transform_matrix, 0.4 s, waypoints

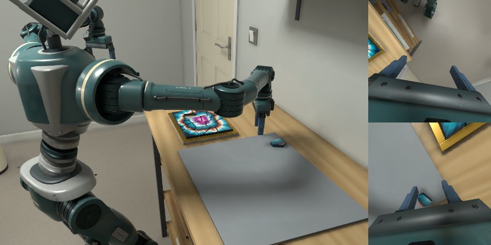R 544 -418 65, -1 1 -100, 80 60 0, 60. L 353 254 258, 0 0 -100, -23 97 0, 110. Base. Camera -420 -891 619, 67 59 -45, 65 -76 -4
right matrix: -0.600 0.800 -0.008 0.544 0.800 0.601 0.006 -0.418 0.010 -0.002 -1.000 0.065; gripper: 0.060
left matrix: -0.974 -0.226 0.005 0.353 -0.226 0.974 -0.001 0.254 -0.004 -0.002 -1.000 0.258; gripper: 0.110
base: 0.000 0.000 0.000

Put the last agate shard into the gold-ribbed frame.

right matrix: -0.518 0.855 -0.004 0.561 0.855 0.518 0.001 -0.494 0.003 -0.003 -1.000 0.046
left matrix: -0.974 -0.226 0.004 0.354 -0.226 0.974 0.000 0.254 -0.004 -0.001 -1.000 0.258
